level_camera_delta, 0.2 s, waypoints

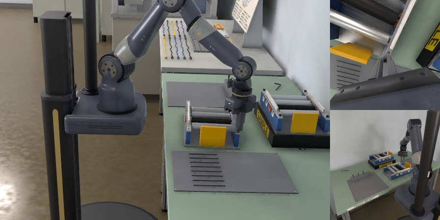R 286 681 1429, 0 100 0, 80 0 60, 16. Base. Camera 756, 2 40 92, 100 -4 0

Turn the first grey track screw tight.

R500500500500470500484
